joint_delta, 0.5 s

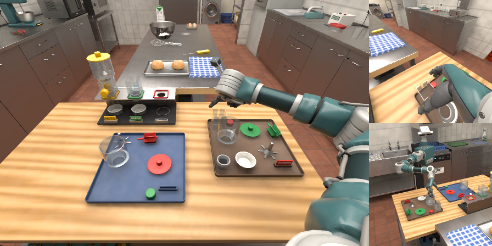R joints 77 78 -78 101 -137 79 -52, 571 -487 168, 54 5 -84, 2 -100 -5, 91, tips 15 -6 125, 24 100 126, 6 100 125, -10 40 66, -21 39 59. Torso joints 668. Base. Head -30 41. Camera 126 -48 578, 65 -38 -66, -50 -86 0

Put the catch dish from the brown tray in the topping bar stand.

R452740475672573288382500t500499500i500499500m500499501r500501500l500500500
